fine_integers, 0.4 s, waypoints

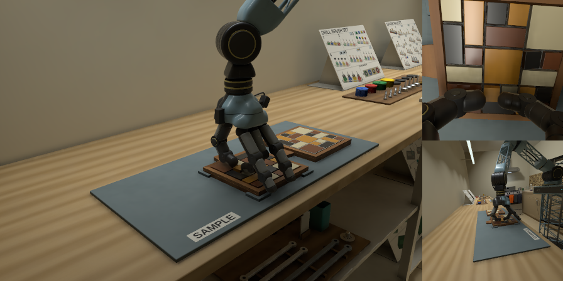R 721 76 32, -1 0 -100, -96 28 1, 15, tips 0 -21 158, 30 116 164, 0 17 160, -30 115 166. Camera 378 738 376, 50 -79 -35, -85 -52 -3
72052,7644,3177,18773,-25080,-61,1463,0,-2126,15762,3035,11591,16375,0,1667,16002,-3034,11455,16564

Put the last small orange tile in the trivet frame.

71829,7204,7939,18771,-25081,-63,2175,0,-2570,15768,3034,11988,16077,0,2197,15988,-3034,11790,16288
